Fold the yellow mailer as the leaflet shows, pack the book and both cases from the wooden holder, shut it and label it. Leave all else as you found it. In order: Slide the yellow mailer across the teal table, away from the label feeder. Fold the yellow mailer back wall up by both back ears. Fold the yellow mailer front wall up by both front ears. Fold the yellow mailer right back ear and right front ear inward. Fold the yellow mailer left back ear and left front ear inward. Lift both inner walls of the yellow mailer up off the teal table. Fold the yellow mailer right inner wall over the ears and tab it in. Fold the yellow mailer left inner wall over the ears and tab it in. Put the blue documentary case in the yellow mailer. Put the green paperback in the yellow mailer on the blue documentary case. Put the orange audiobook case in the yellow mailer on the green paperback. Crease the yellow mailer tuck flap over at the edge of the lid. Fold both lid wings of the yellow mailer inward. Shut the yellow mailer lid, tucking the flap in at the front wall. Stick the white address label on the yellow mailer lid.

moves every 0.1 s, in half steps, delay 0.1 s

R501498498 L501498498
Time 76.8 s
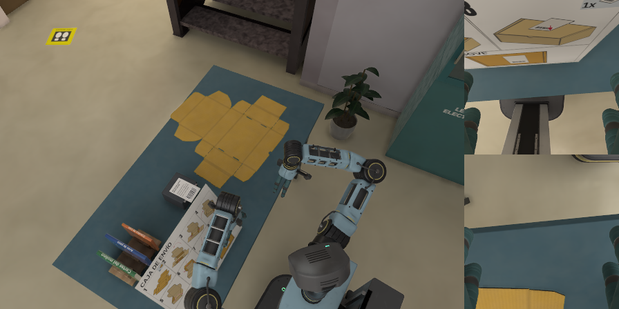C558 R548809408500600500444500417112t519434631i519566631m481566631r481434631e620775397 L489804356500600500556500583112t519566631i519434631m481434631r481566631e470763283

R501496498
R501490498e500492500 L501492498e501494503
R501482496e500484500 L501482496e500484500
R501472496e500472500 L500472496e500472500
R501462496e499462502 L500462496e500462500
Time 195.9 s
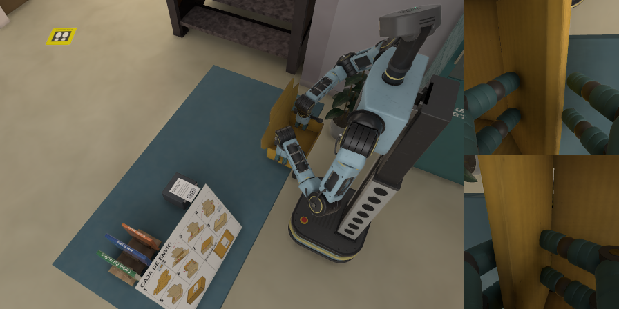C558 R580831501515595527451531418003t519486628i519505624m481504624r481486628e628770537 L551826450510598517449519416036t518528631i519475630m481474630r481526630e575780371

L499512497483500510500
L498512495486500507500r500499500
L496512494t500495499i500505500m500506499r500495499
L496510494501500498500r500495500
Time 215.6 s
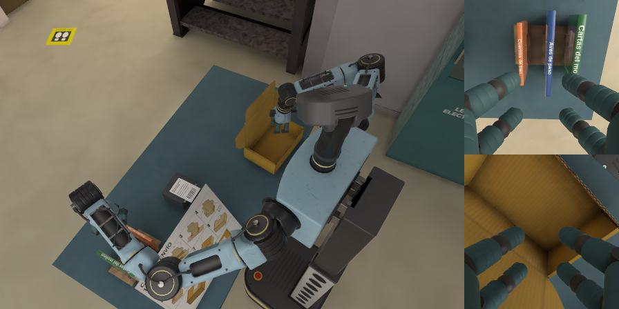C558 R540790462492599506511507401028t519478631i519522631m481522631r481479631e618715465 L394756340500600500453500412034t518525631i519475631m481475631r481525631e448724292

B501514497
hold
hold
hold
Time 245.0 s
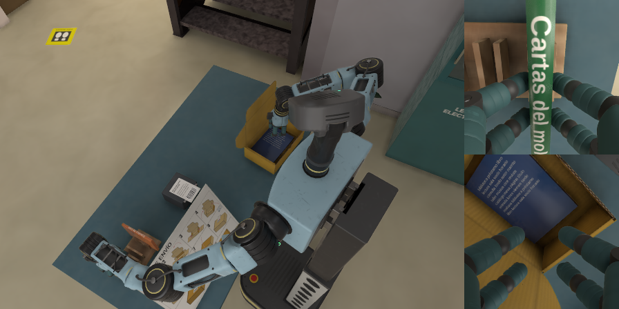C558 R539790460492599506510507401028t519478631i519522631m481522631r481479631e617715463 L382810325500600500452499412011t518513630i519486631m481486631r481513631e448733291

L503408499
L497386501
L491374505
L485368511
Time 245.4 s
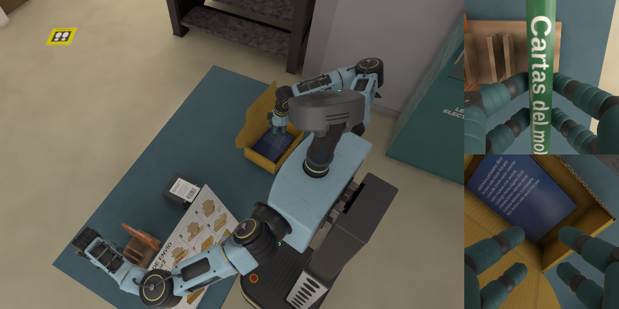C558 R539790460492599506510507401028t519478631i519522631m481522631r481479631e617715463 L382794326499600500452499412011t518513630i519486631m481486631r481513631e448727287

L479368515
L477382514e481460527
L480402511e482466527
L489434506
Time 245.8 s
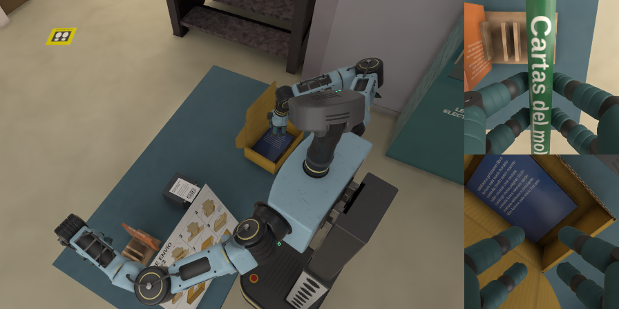C558 R539790460492599506510507401028t519478631i519522631m481522631r481479631e617715463 L378775328500600500452500412011t518513630i519486631m481486631r481513631e445721290

hold
hold
hold
hold
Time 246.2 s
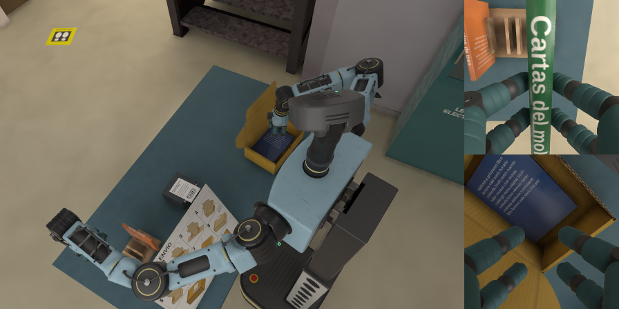C558 R539790460492599506510507401028t519478631i519522631m481522631r481479631e617715463 L377771328500600500452499412011t518513630i519486631m481486631r481513631e444720291

hold
hold
hold
L504500500
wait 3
Lt500487495i500522489m500522489
hold
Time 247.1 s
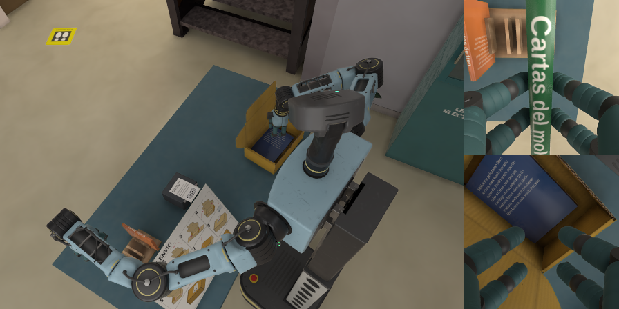C558 R539790460492599506510507401028t519478631i519522631m481522631r481479631e617715463 L377771328500600500452499412011t518513630i519486631m481486631r481513631e445720291

hold
B498494497
B495482492
L506494502 B492469485
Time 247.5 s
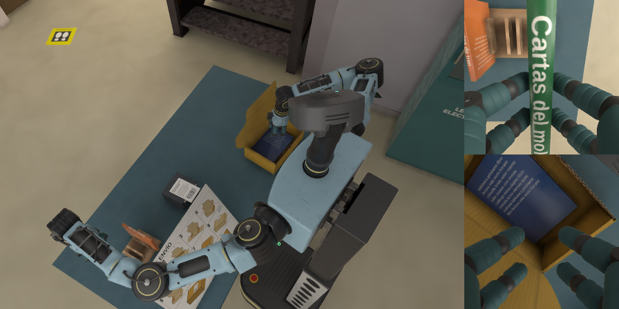C558 R540789461492599507509507401028t519478631i519522631m481522631r481479631e621715464 L378772330500600500452500412011t518513630i519486631m481486631r481513631e447720294

B489458480
B485449475
B483442472
B482438470
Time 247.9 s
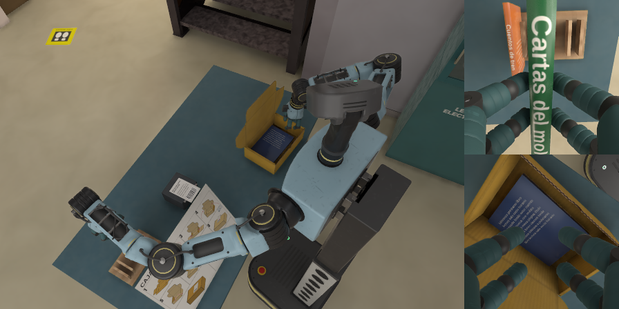C558 R563790473492599507503507400028t519478631i519522631m481522631r481479631e646715471 L393771352500600499447499415011t518513630i519486631m481486631r481513631e460720313

B482438470
B483441472
B485446474
B487453477
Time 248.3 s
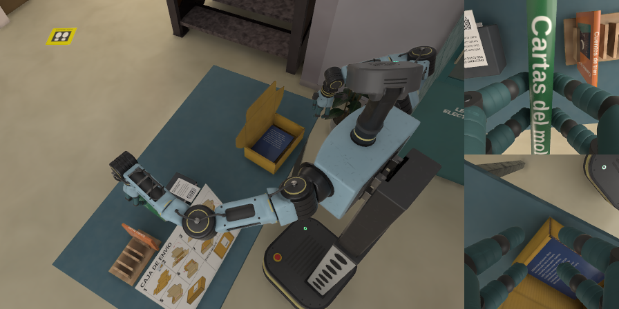C558 R596790487492599508495507400028t519478631i519522631m481522631r481479631e677715479 L417771381499600499440499420011t518513630i519486631m481486631r481513631e479720336

B490463482
B493475488
L494502493503500499500 B497488495
hold
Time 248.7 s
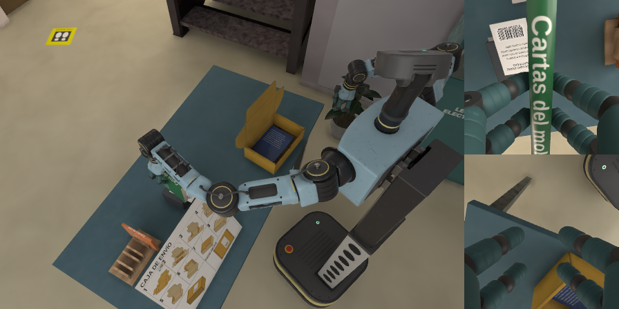C558 R615790494493599508490507401028t519478631i519522631m481522631r481479631e692715481 L431771397499600499436499423011t518513630i519486631m481486631r481513631e489720346

hold
hold
hold
hold
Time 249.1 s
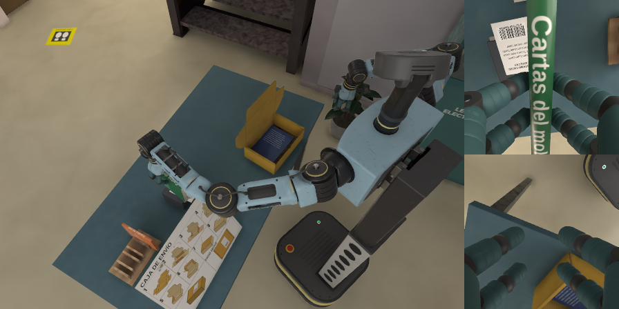C558 R613790493493599508490507401028t519478631i519522631m481522631r481479631e692715481 L429772395500600500436500423011t518513630i519486631m481486631r481513631e488720346

hold
hold
L501500498
hold
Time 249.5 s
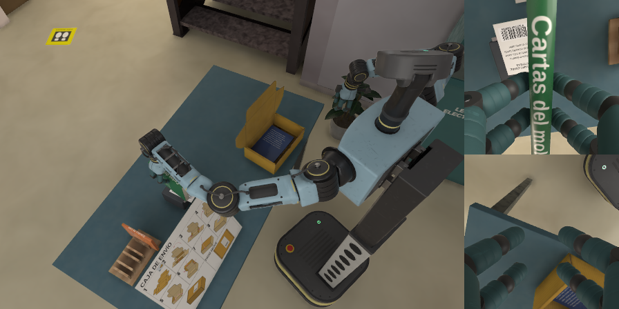C558 R614790494493599508490507401028t519478631i519522631m481522631r481479631e692715481 L430771396500600500436500423011t518513630i519486631m481486631r481513631e488720346

hold
hold
L522500520500506500500
L539502544500514500500
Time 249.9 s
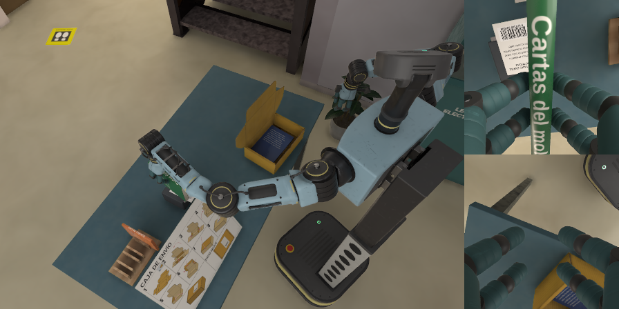C558 R614790494493599508490507401028t519478631i519522631m481522631r481479631e692715481 L430771396500600500436500423011t518513630i519486631m481486631r481513631e488720346

L563508575500522500500
L579510592500528500500
L592512593500532500500
L601512582499534502500
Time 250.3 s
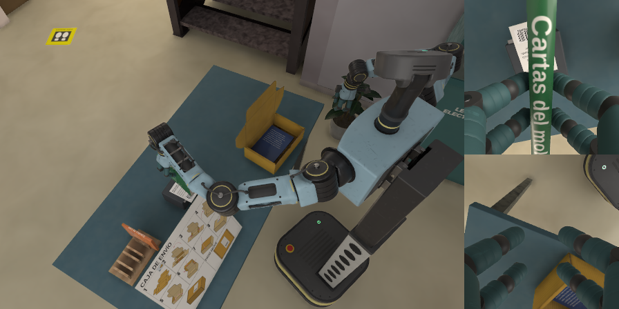C558 R614790494493599508490507401028t519478631i519522631m481522631r481479631e692715481 L439773408500600500427500431011t518513630i519486631m481486631r481513631e489723349

L609512557499536502500
L618512534499536504500
L623512511499536504500
L627514495499536504500
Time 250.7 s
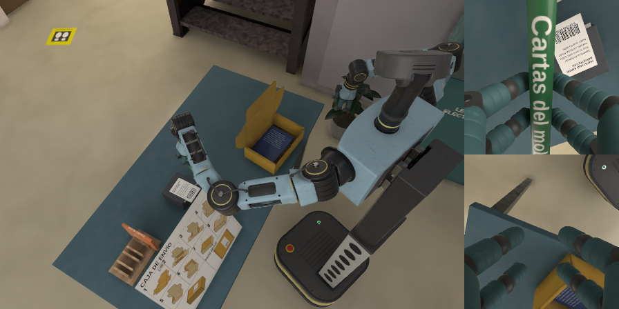C558 R614790494493599508490507401028t519478631i519522631m481522631r481479631e692715481 L456775417497600499415497447011t518513630i519486631m481486631r481513631e489725347

L631516480499536504500
L636516468498538506500e508490449
L635516466498538506500
L633514470498538506500
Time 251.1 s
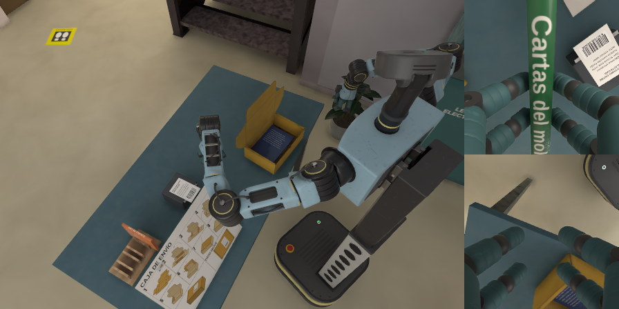C558 R614790494493599508490507401028t519478631i519522631m481522631r481479631e692715481 L477778415493600499406493465011t518513630i519486631m481486631r481513631e491724338

L628516483497538507500
L624516498497538507500
L616516517499540508500
L612514532499540508500
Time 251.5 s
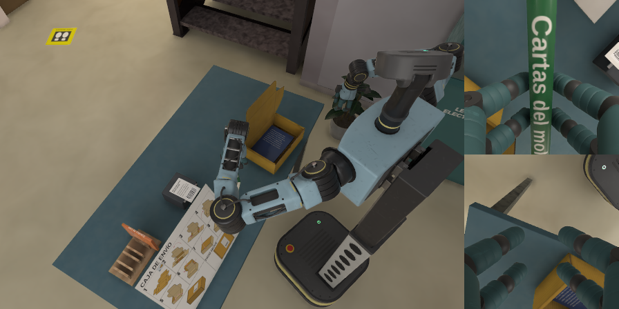C558 R614790494493599508490507401028t519478631i519522631m481522631r481479631e692715481 L497781413488599500402488486011t518513630i519486631m481486631r481513631e491726338

L605514551501540509500
L599512566503540510500
L593514585504540510500
L588514598504540512500
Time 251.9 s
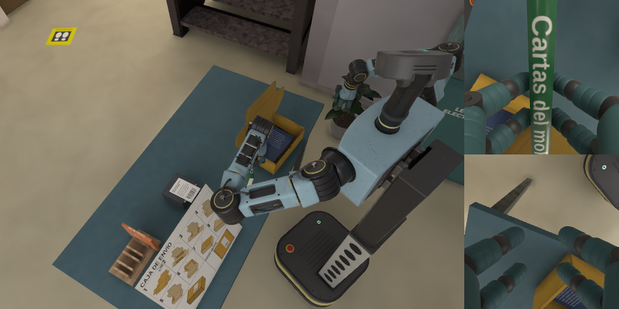C558 R614790494493599508490507401028t519478631i519522631m481522631r481479631e692715481 L514783421483599503402483509011t518513630i519486631m481486631r481513631e492734353

L583514609504542512500
L581512615504542512500
L581512619506542513500
L581512619506542513500
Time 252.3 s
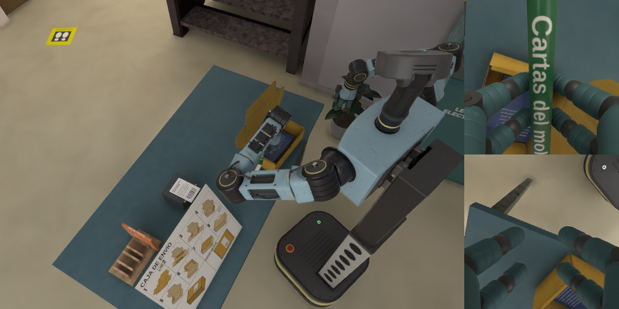C558 R614790494493599508490507401028t519478631i519522631m481522631r481479631e692715481 L527786439478597509408476530011t518513630i519486631m481486631r481513631e497739374

L580512618506542513500
L578512618506542511500
L568510605507536509500
L556508585505530509500
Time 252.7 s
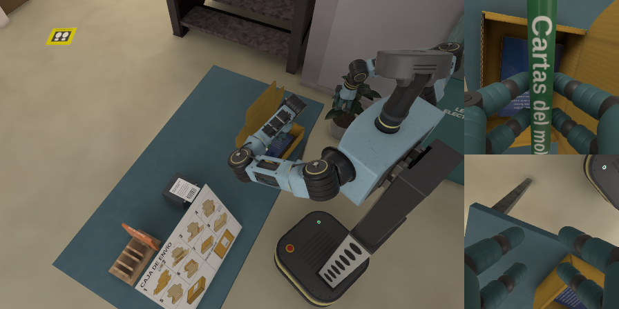C558 R614790494493599508490507401028t519478631i519522631m481522631r481479631e692715481 L540788459474595516419469550011t518513630i519486631m481486631r481513631e508739392

L535504553504520506500
L517500526
hold
hold
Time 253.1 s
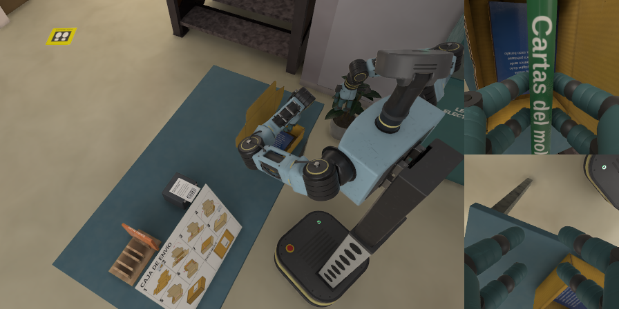C558 R615790494493599508490507401028t519478631i519522631m481522631r481479631e692715481 L546789468473594520426466558011t518513630i519486631m481486631r481513631e512739398

hold
hold
hold
hold
L498498495
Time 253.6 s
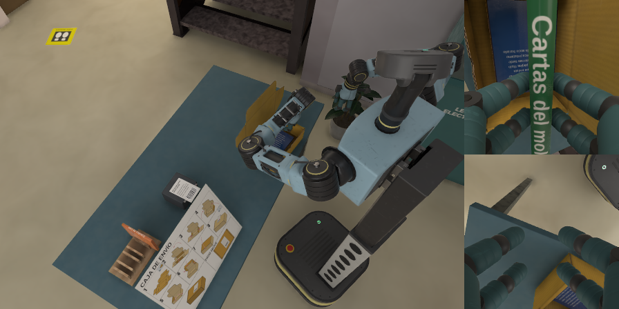C558 R614790494493599508490507401028t519478631i519522631m481522631r481479631e692715481 L546789468473594521426466558011t518513630i519486631m481486631r481513631e512739398

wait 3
L499498497
hold
hold
L493514501506500507500
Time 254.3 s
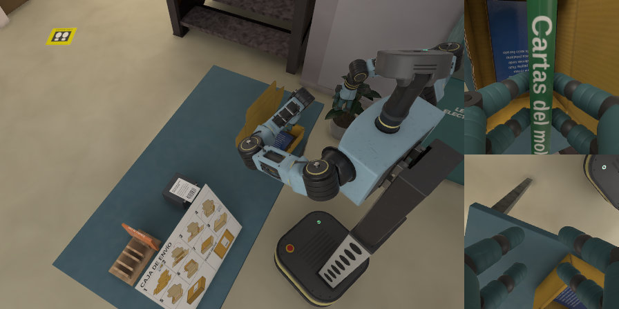C558 R614790494493599508490507401028t519478631i519522631m481522631r481479631e692715481 L545789468473594521426466558011t518513630i519486631m481486631r481513631e512739398

L487532506512500513500
L480554511518500520500
L477568514520500525500
L477574514520502525500
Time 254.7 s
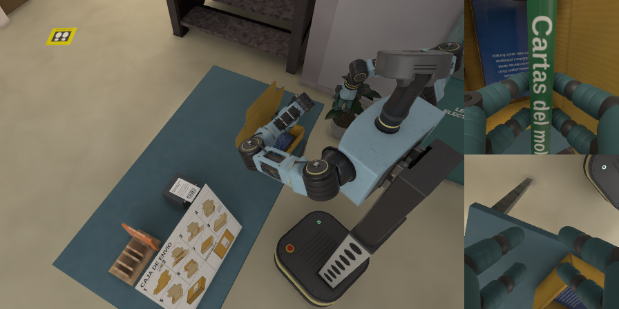C558 R614790494493599508490507401028t519478631i519522631m481522631r481479631e692715481 L543795470466590526429457556011t518513630i519486631m481486631r481513631e512740397

L480572513517502522500
L484568508
L487562506508500507500
L490552503
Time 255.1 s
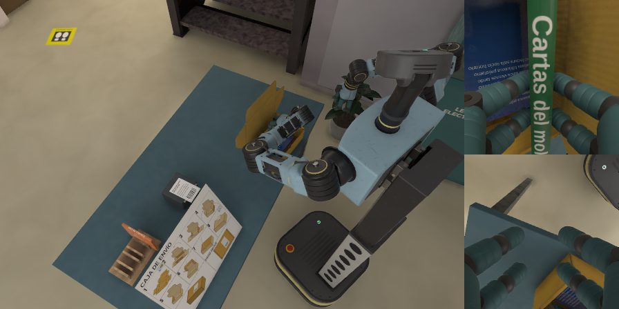C558 R614790494493599508490507401028t519478631i519522631m481522631r481479631e692715481 L539808473456583534435445552011t518513630i519486631m481486631r481513631e516745397

L494542500
L501532496
L508526490
L514522486
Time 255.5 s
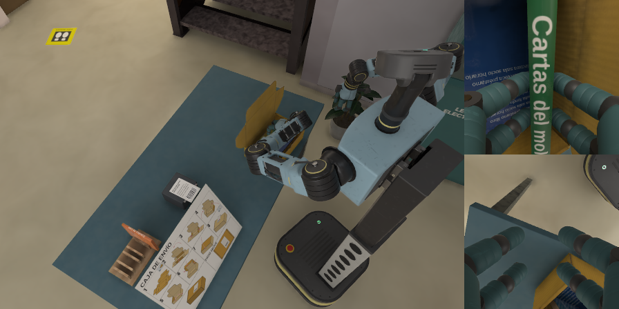C558 R614790494493599508490507401028t519478631i519522631m481522631r481479631e692715481 L539814473456583535435444551011t518513630i519486631m481486631r481513631e517747396

L516522483t500491497i500517493m500517493r500484493
L516526483t500497499i500506498m500506498r500495498
L515528484t500502500i500499499m500499499r500502500e510508502
L512530486t500503500i500499499m500499499r500503500
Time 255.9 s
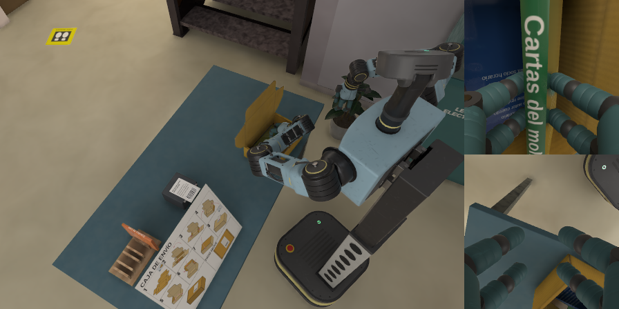C558 R615790494493599508490507401028t519478631i519522631m481522631r481479631e692715481 L542818471456582535435443551014t518513630i519483632m481483632r481512630e519749396

L512528487t500502501i500502499m500502499r500502501
L507520492496500494500t500503501i500500499m500500499r500504501
L501510496493500491500t500508500i500495499m500495499r500509501
L498506499490500487500t500510500i500494499m500494499r500511501
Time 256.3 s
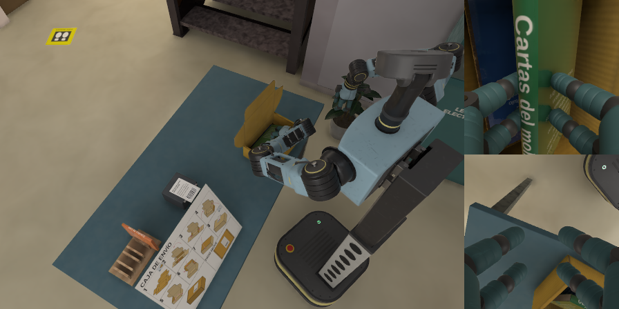C558 R614790494493599508490507401028t519478631i519522631m481522631r481479631e692715481 L543821470456583534435445552018t518516630i519481631m481481631r481515630e520750396

L496504499490500487500t500508501i500494500m500494500r500510501
L498504499490500487500t500506501i500492500m500492500
L498504499490500487500t500505501i500490500m500490500r500506501
L498506499490500487500t500504500i500491500m500491500r500504500
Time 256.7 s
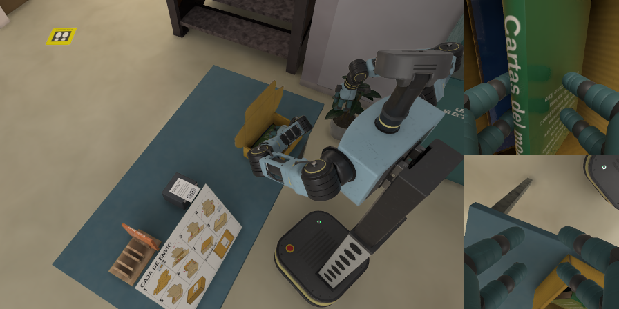C558 R614790494493599508490507401028t519478631i519522631m481522631r481479631e692715481 L543823470463589529431453555039t518527631i519472631m481472631r481526631e519749396

L498508499492500488500t500505500i500491500m500491500r500505500
L498510499492500488500i500493500
L498512499494500489500t500505500i500493499m500493499r500505500
L499512497493500491500
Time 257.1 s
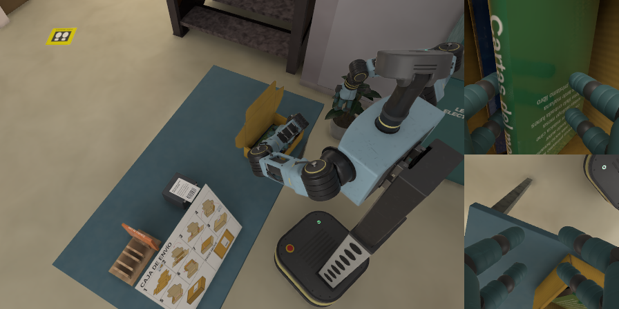C558 R614790494493599508490507401028t519478631i519522631m481522631r481479631e692715481 L543824470469592525428460557051t518531631i519463631m481464631r481531631e519749396

L499512497494500493500t500505500i500494499m500494499r500506500
L498512499496500494500i500496500m500497500
L496510499497500497500t500505500i500495500m500496500r500506500
L496510499497500497500i500497500
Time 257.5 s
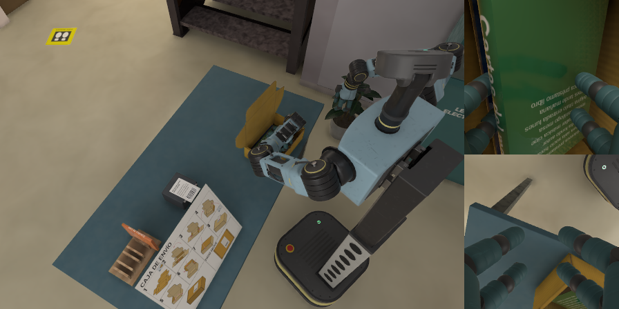C558 R614790494493599508490507401028t519478631i519522631m481522631r481479631e692715481 L543827470473594521426465558064t518537631i519457630m481457630r481537631e520750396

L496508500t500505500i500499501m500496500r500505500
L496510500499500497500i500501501r500504500
L497508501499500497500i500502501
L499504497m500502501
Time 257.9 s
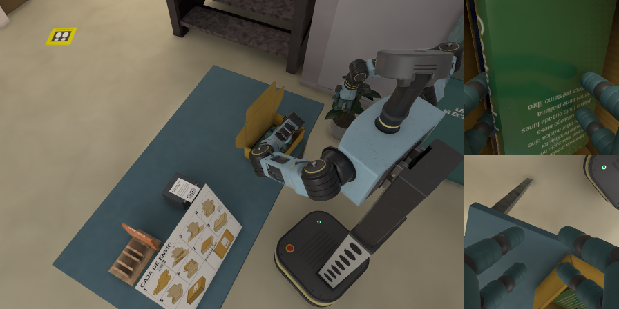C558 R614790494493599508490507401028t519478631i519522631m481522631r481479631e692715481 L542828470474594520426467558070t518541631i519455631m481454630r481541631e521750397

L502500494i500503500m500504501
L505500493m500504501
L505500493m500504501
Lm500503500
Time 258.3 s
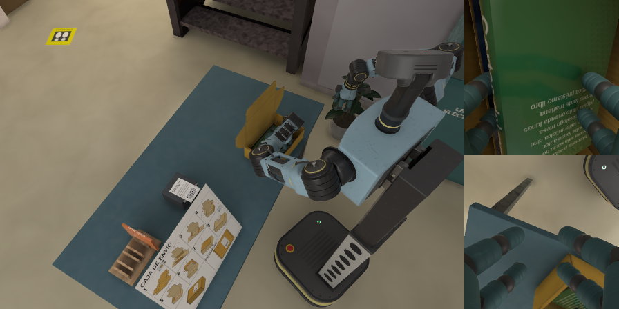C558 R614790494493599508490507401028t519478631i519522631m481522631r481479631e692715481 L543829470474595520426468559068t518542631i519457631m481457631r481542631e521750396

Lm500503500
L501498496i500499500m500502500
Li500500501
Li500500501
Li500501500
L499500497501500498500t500502500i500498500m500498500r500502500
L498500499498500495500m500497500
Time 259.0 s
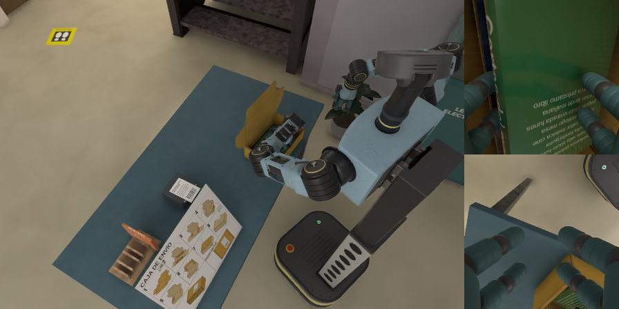C558 R614790494493599508490507401028t519478631i519522631m481522631r481479631e692715481 L543829470474595520426467559067t518542631i519458632m481459631r481542631e521750396

L496500500494500493500t500504500i500496500m500495500r500504500
L496500500493500491500i500495500m500495500
L496500500493500491500t500504500i500493500m500493500r500505500
L498500499493500491500i500494499m500494499
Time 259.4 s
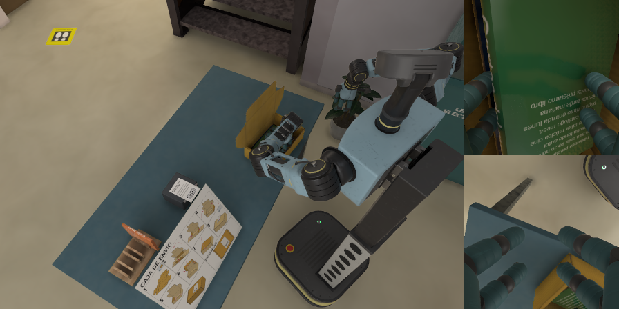C558 R614790494493599508490507401028t519478631i519522631m481522631r481479631e692715481 L543829470478596517425472559075t518545631i519455632m481454631r481545631e521750397

L498502499493500491500t500504500i500492499m500493499r500504500
L500502500493500491500i500496500m500497500
L501502498493500491500t500504500i500498500m500498500r500504500
L499500497493500491500
